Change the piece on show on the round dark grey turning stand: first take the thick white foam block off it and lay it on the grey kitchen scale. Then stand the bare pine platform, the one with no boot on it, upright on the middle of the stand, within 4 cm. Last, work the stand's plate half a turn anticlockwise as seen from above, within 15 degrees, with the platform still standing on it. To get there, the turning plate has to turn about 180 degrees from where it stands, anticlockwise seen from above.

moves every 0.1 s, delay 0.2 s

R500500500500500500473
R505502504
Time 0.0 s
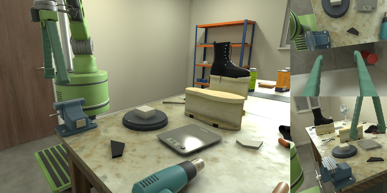C515 R421529410500600500565500424140e408415500

R514505511
R525509519501500499500
R533513525501500498500
R538515528501500498500
R540515531501500498500
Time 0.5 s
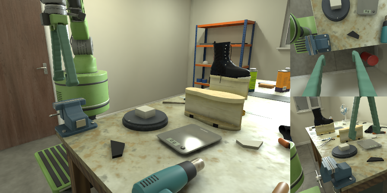C515 R431533417501600501565500424116e411413503

R541515531502500498500
R541515531502500497500
R540515531502500497500
R540515531501500497500
R541516531501500497500
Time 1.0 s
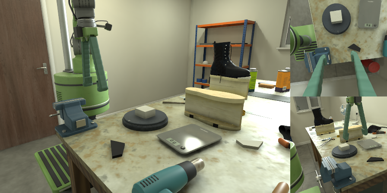C515 R454542434504600503565499424113e420410509

R541516531502500497500
R540515531502500497500
R540515531502500497500
R540516531
R541516530502500497500
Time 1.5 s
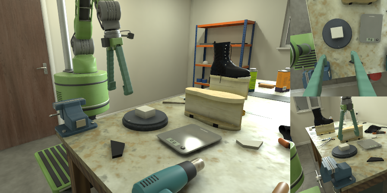C515 R476551450508600505565498424113e429411513

R541515531
R539516530501500497500
R533519525501500497500
R523522517
R512520509501500498500
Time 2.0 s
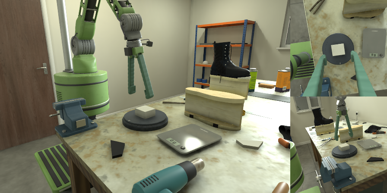C515 R497559465510599506565498424113e439413515

R505514504
R500508500
R499504499
R500502500
hold
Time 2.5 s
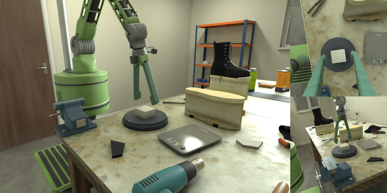C515 R501567469512599507565497424113e444417514

R500501500
hold
hold
R500501500
R500507501
R501515501501500501500
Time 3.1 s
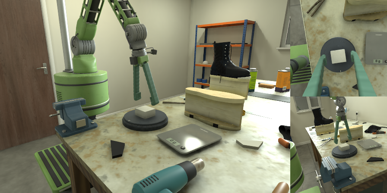C515 R501567469512599507565497424113e444418513

R501521502
R502524502
R502522502
R502518501500500499460
R502513501500500499460
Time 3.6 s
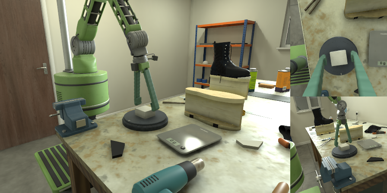C515 R502576469511599508565499424113e448422510

R501508501500500500460
R500504501
hold
R500500500499501500460
R500499500499501500460
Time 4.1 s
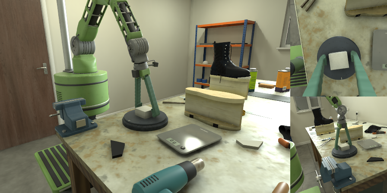C515 R503583470512599508565499424107e451426507

R500500500500500500460
R500500500501499500467
hold
R500501500500500500500
hold
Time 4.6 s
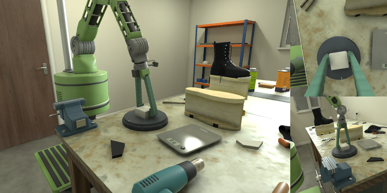C515 R503582470512599508565499424079e451426508

hold
hold
hold
hold
R501494499
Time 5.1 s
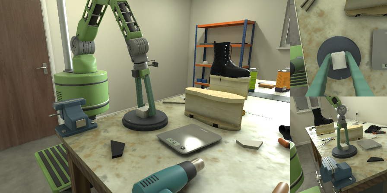C515 R502582470511599508565499424057e451426508

R501487499
R502484498
R503485497
R504489496
R503494497
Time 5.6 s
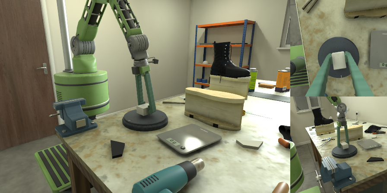C515 R503577469512599508565498424055e449423510

R501497498
hold
hold
hold
R507499493500504500500
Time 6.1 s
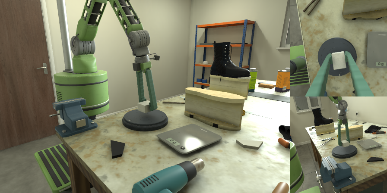C515 R504574468512599508565499424055e449423510

R516498484500509500500
R526499475500513500500
R533501468500516500500
R536503464500518500500
R537503463499519499500
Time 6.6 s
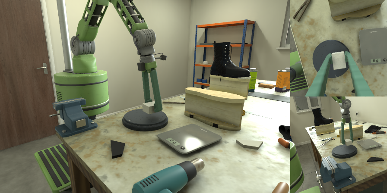C515 R514574457512599506549499413055e453429505

R538503463499519499500
R538503463499518499500
R539503462499518499500
R538503463499519499500
R534505466498518499500
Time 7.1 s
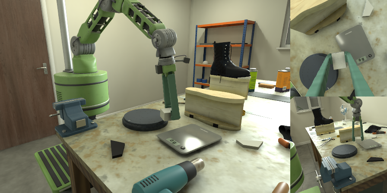C515 R532575439513599502520500402055e462445498

R531509469498516498500
R524515476499511498500
R514522486
R507522493
R503515497498500499540
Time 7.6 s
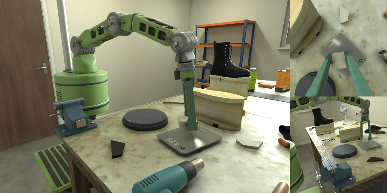C515 R548581423513599499492500400055e471473491

R501508499499500499540
R500503500499500499540
R500501499499500500540
R500501500500500500540
R501500500500500500540
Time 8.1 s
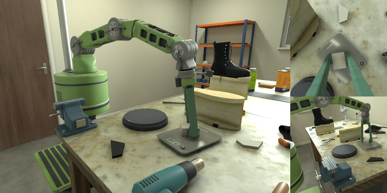C515 R549587422513599497492498400057e472479490

R500500500500500500540
R500500500500500500534
hold
hold
hold
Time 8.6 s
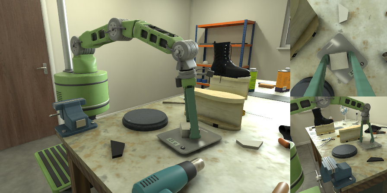C515 R549587421514599497492498400099e472480490

hold
hold
hold
R500489500
R500475500500501500500
R500460501500505500500
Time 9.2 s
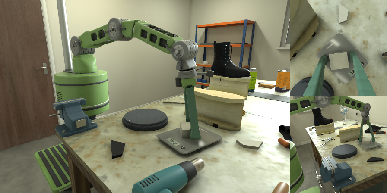C515 R549586422513599497492498400106e472480490

R501452504501510500500
R505449511501513500500
R509451519501515500534
R515457528501516501500
R520465534501516501500
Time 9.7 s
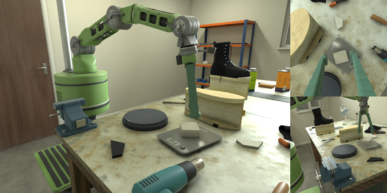C515 R551560426514599495473499404106e470462495

R525474539501516500500
R527480543502516500500
R528484544502515500500
R529486544501515500500
R528485545501516499500
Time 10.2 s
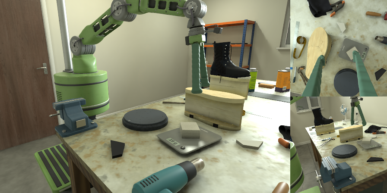C515 R564546445512599493447500415134e475454506

R527486544501516499500
R524494537501513500500
R520504529501509500500
R512510516
R504510505500501499500
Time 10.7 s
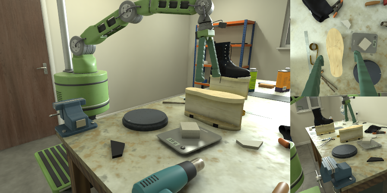C515 R579541469510599490425501434140e485457519

R501507501
R501504500
R501502500
hold
hold
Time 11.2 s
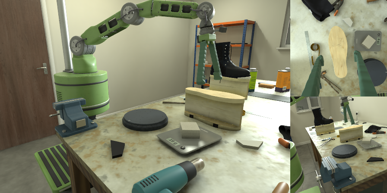C515 R581545470510599490425502434140e486457520

hold
R500510499501500500500
R499520497502501501500
R500526496
R501527497501501500500
R501527498
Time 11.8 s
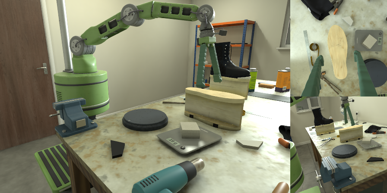C515 R580549469510599492424502435140e486460519

R502527498
R503526498
R503522498500500500460
R502516498500500499460
R501510499500500499460
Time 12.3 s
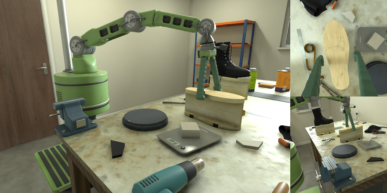C515 R581564468509599493424502435140e488468517

R500504500
R500502500499500500460
R500501499499500500460
R500499500500500500460
R500500500500500500460
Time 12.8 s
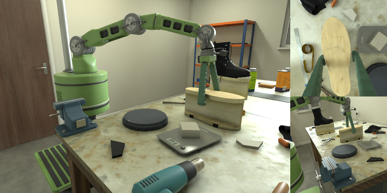C515 R582569468510599492424503435116e489470517

R500500500500500500490
R500500500500500500490
R500500500500500500490
hold
hold
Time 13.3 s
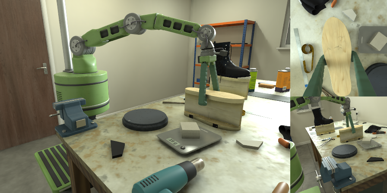C515 R582569468510599492424502435110e489470517

R500492500
R500482500
R498469499
R494461500
R490464500
R487473500
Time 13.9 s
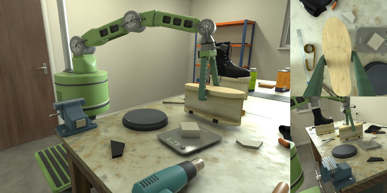C515 R581558468510599492424503435110e487464518

R489482500
R494488500
hold
R499498500
hold
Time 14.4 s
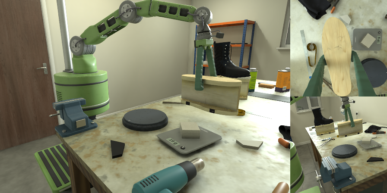C515 R576550468510599492424503435110e483455518

hold
hold
hold
R490496500
R477495500500501500500
R461495500
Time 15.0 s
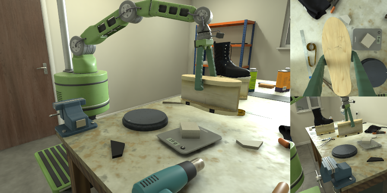C515 R575550468510599492424502435110e482453519

R450497501500501500500
R445499501500502501500
R444499501
R444500501501502502500
R444499501
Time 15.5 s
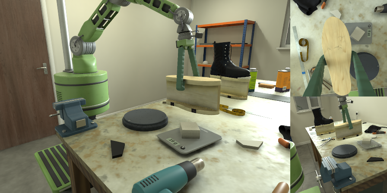C515 R549550468511599491422503437110e465428521

R444499501500502502500
R445499501500502501500
R445500501
R445501500501502502500
R450505501
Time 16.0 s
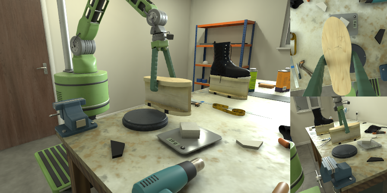C515 R518551469511599491420504440110e447413525

R459510501
R475514501500501501500
R490515500500501501500
R499513500
R501510500500500501525
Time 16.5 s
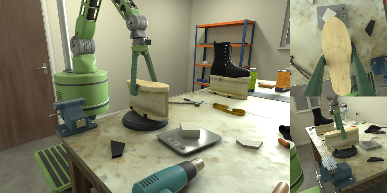C515 R500557470510599491419503442110e439409525

hold
hold
hold
hold
hold
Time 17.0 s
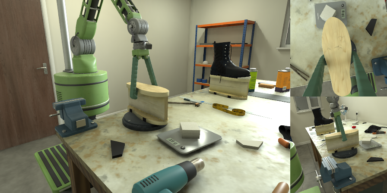C515 R500560470509599492419502442116e442411523

hold
hold
hold
hold
R499490501
R498477501
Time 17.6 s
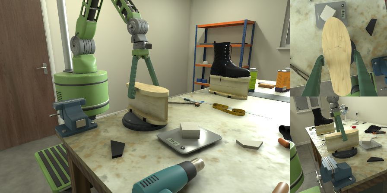C515 R500560470509599492419502442136e442411523

R496464502
R493458501500500500460
R482465491501500501460
R469478479502500503460
R462491469503500504500
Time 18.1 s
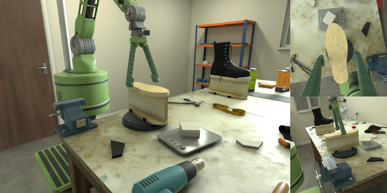C515 R498544470509599491419503442136e434405530

R460499467503500504460
R460501467503500504460
R459501467502500504460
R460504467502501504460
R464509471502501504460
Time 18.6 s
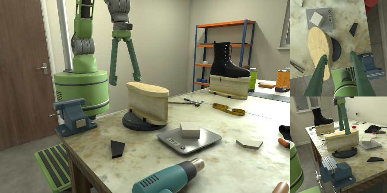C515 R476540454505600497419502441101e427405524

R480520482501500503460
R497531496499500502460
R510535507499500502460
R517533512499500501460
R519532514499500500460
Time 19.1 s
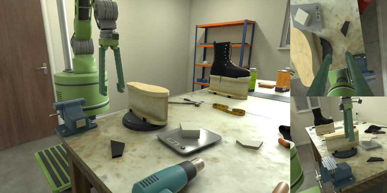C515 R465551445501600501418501442056e426410513

R519532515499500500460
R518531513499500499466
R515531511500500499500
R511528509
R509524506
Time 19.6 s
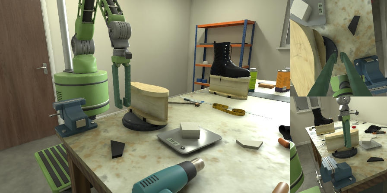C515 R475570452499600500418500442007e438418507

R506522504
R504520503
R502515502
R501510501
R500506500
